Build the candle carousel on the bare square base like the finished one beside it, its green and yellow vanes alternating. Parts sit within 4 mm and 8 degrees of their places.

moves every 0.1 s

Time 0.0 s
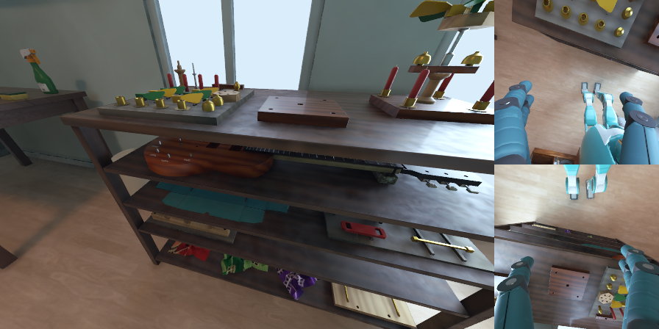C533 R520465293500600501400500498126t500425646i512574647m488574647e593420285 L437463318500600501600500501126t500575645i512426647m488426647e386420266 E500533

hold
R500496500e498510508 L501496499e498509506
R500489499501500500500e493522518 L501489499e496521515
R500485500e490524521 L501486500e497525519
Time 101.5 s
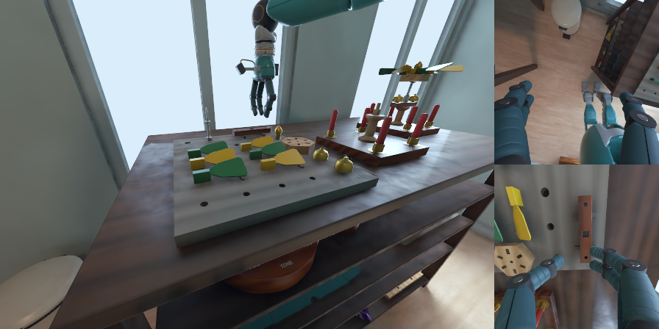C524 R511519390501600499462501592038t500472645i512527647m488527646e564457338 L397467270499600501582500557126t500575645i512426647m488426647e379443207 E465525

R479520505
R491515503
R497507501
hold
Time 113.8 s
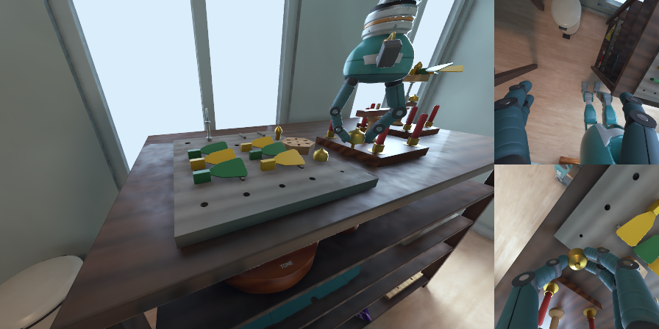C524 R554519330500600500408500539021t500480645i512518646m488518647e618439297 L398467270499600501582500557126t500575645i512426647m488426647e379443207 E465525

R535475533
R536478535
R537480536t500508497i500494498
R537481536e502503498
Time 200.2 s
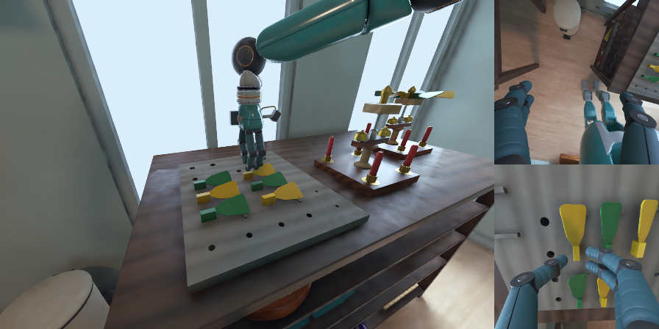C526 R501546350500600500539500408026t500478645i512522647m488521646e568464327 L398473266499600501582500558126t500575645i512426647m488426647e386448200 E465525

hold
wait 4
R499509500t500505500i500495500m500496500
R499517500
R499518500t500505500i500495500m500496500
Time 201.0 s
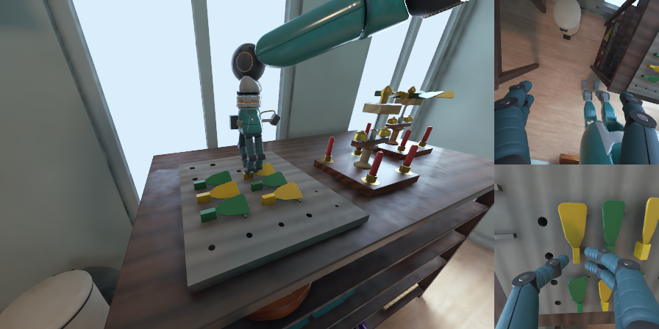C526 R501550350501600500539500408021t500481646i512519647m488519646e567466328 L398473266499600501582500558126t500575645i512426647m488426647e386448200 E465525

R499513500t500505500i500495500m500496500
R500508500t500505500i500495500m500496500
Rt500505500i500495500m500496500
Rt500505500i500495500m500496500
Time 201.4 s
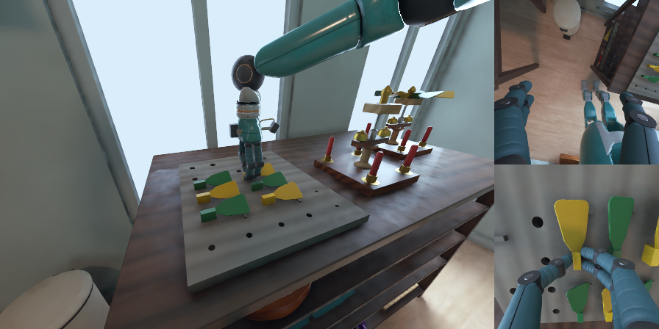C526 R501554350500600500539500408011t500486646i512514647m488515646e567468328 L398473266499600501582500558126t500575645i512426647m488426647e386448200 E465525

Rt500501500i500499500m500496500
Rt500502499i500498499m500499500
Rt500506497i500495498m500497498
Rt500511495i500492497m500494497
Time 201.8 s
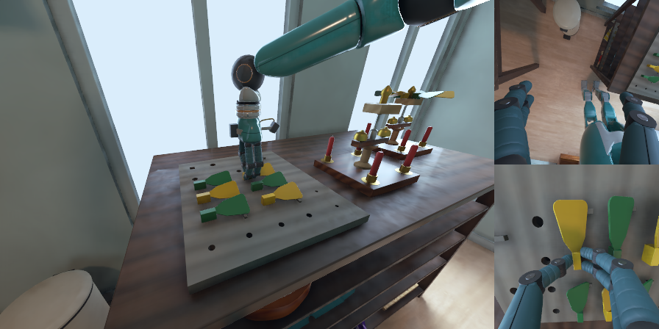C526 R501553350500600500539500408009t500487645i512513647m488514646e567468328 L398473266499600501582500558126t500575645i512426647m488426647e386448200 E465525

Rt500512495i500491497m500492497
Rt500511496
Rt500510496
R500498500
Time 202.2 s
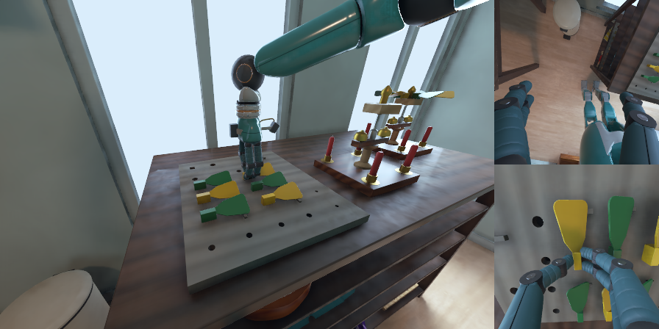C526 R501553350500600500539500408007t500489645i512512647m488513646e567468328 L398473266499600501582500558126t500575645i512426647m488426647e386448200 E465525

R500492500
R502484500499502500500
R510473502499510500500
R520465503500520500500
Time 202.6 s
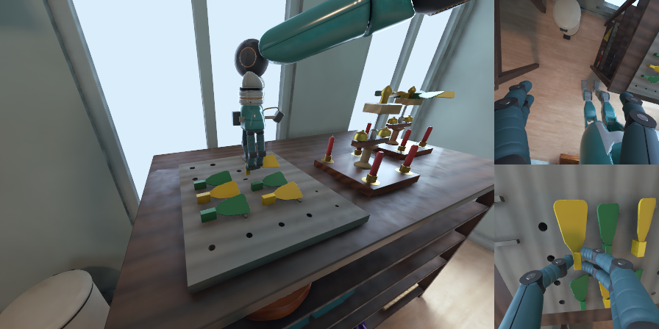C526 R503545351500600500529500404007t500489645i512512647m488513646e569465327 L398473266499600501582500558126t500575645i512426647m488426647e386448200 E465525

R529465504500530500500e529477492
R534469505500536500500e531478490
R535474505500538500500
R535478505500538499500
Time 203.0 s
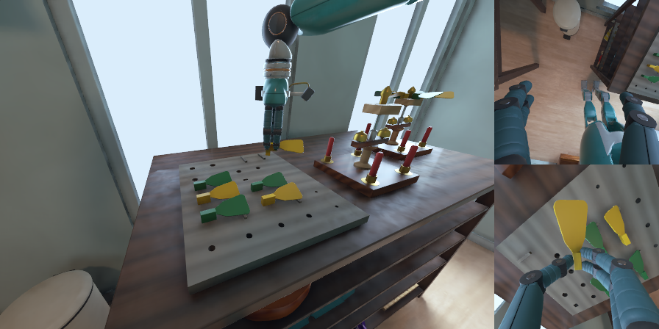C526 R518532353499600500476500403007t500489645i512512647m488513646e583456323 L398473266499600501582500558126t500575645i512426647m488426647e386448200 E465525

R533478506500539499500
R532478506500539500500
R532480505500538500500
R531481504499538500500
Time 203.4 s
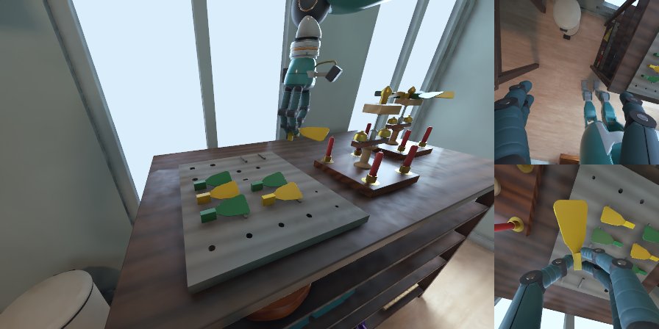C526 R532523355500600501427500432007t500489645i512512647m488513646e594452318 L398473266499600501582500558126t500575645i512426647m488426647e386448200 E465525

R530481505499539500500
R530480505500539499500
R530480505500539499500
R530481505500538500500
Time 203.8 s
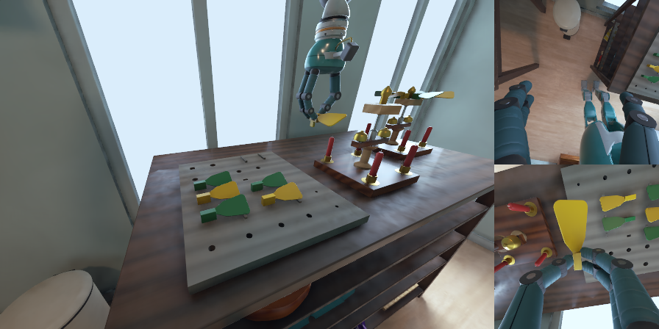C526 R545514357500600500401500484007t500489645i512512647m488513646e603448312 L398473266499600501582500558126t500575645i512426647m488426647e386448200 E465525

R531481505500538500500
R531480505500539500500
R532480505500538499500
R532479505500538499500
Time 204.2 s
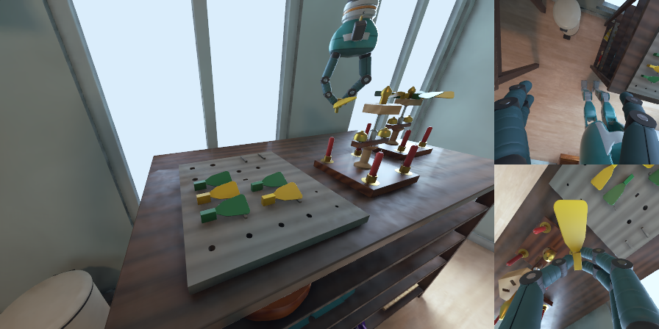C526 R559506360500600501408500540007t500489645i512512647m488513646e610446305 L398473266499600501582500558126t500575645i512426647m488426647e386448200 E465525

R534479506500538500500
R536478506500539500500
R540479506500538500500
R540482507500536500500
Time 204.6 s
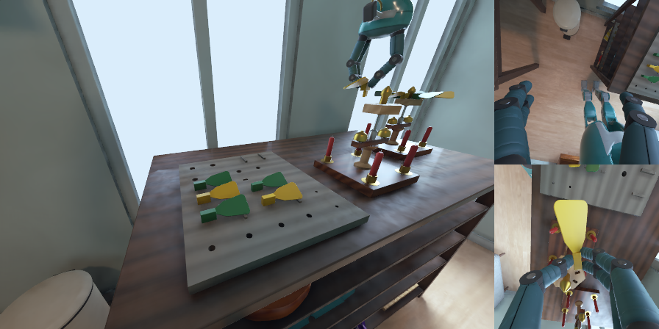C526 R575496362500600501445499583007t500489645i512512647m488513646e615445299 L398473266499600501582500558126t500575645i512426647m488426647e386448200 E465525

R531495505500526500500
R519507503500514499500
R509508502
hold
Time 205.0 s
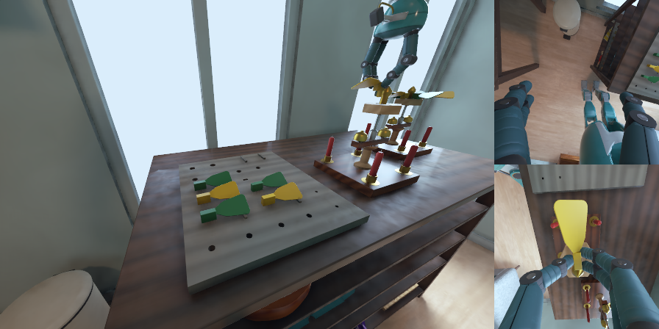C526 R583498364500600501462499592007t500489645i512512647m488513646e617444297 L398473266499600501582500558126t500575645i512426647m488426647e386448200 E465525

hold
R500500500500500500500
hold
R500500500
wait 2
R500505499502502502500
R500510499504503504500
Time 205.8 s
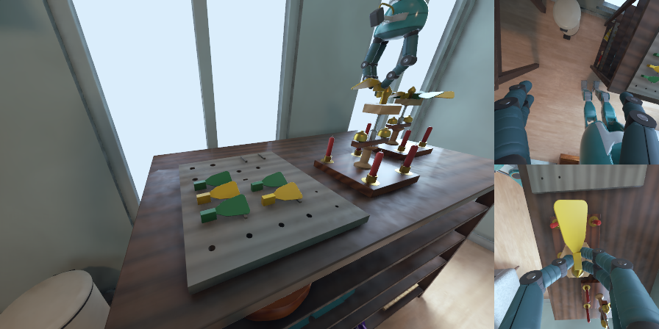C526 R583498364499600502463498593007t500489645i512512647m488513646e618444296 L398473266499600501582500558126t500575645i512426647m488426647e386448200 E465525

R500510499503502503500
R500506499
R499505500
R500505500
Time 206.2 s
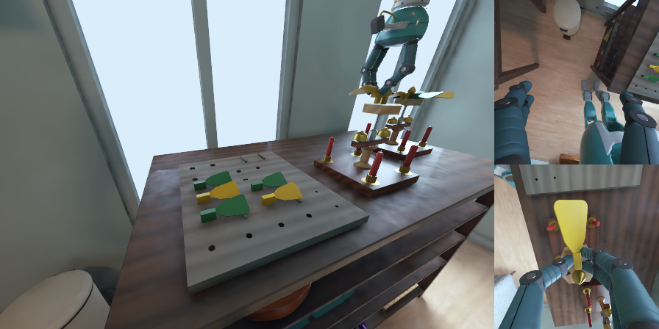C526 R583502363497600505465494593007t500489645i512512647m488513646e619444294 L398473266499600501582500558126t500575645i512426647m488426647e386448200 E465525

R500505500
R500505500
hold
R500501500
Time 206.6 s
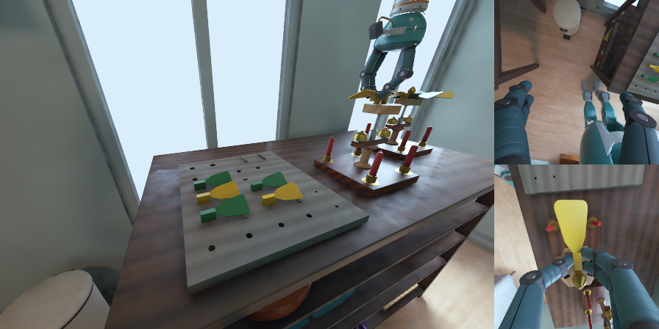C526 R583504363497600505465495593007t500489645i512512647m488513646e619444294 L398473266499600501582500558126t500575645i512426647m488426647e386448200 E465525

hold
Rt500509496i500491496m500492497
Rt500507497i500493497m500494498
R500503500t500502499i500498499m500498499
R500505500t500499500i500501500m500501500
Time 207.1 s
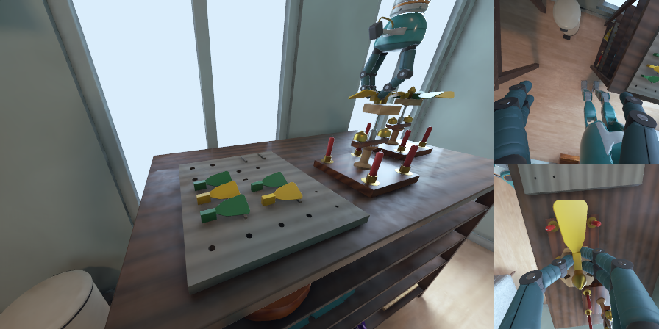C526 R583504363497600505465494593008t500488645i512512647m488513646e619444294 L398473266499600501582500558126t500575645i512426647m488426647e386448200 E465525

R500505500t500498500i500502500m500502500
R500504500t500497500i500504500m500504500
Rt500496500i500504500m500505500
Rt500494500i500505500m500505500
